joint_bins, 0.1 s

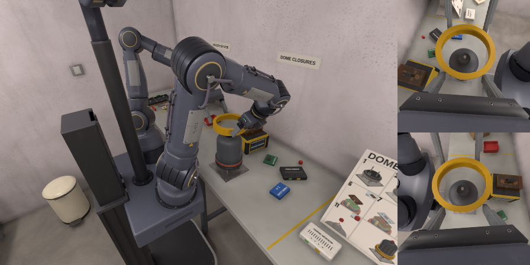R joints -32 10 -36 108 21 69 73, 379 -146 1123, -5 56 -83, 100 10 1, 89. L joints -34 12 -10 115 19 46 108, 364 -3 1122, 6 -56 -83, -99 -11 0, 87. Torso joints 573. Base. Camera -90 -644 1548, 40 74 -54, 86 -51 -7

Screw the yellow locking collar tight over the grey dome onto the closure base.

128 128 128 128 128 128 128 199 128 128 128 128 128 128 128 198 128 128 128 128
